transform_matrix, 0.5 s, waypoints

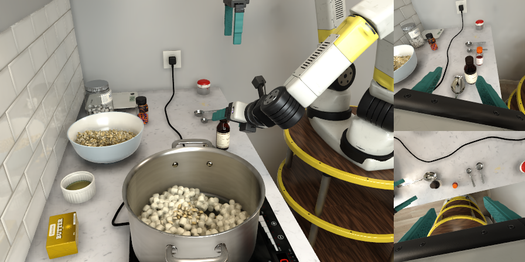R 503 -100 355, 0 0 -100, 0 -100 0, 110. L 557 119 159, 24 -82 -51, -94 -6 -35, 80. Camera 787 968 607, -13 -86 -49, -99 15 0
right matrix: 1.000 0.000 -0.002 0.503 0.000 -1.000 -0.001 -0.100 -0.002 0.001 -1.000 0.355; gripper: 0.110
left matrix: -0.254 -0.936 0.244 0.557 -0.566 -0.061 -0.822 0.119 0.784 -0.347 -0.514 0.159; gripper: 0.080

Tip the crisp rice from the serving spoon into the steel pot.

done
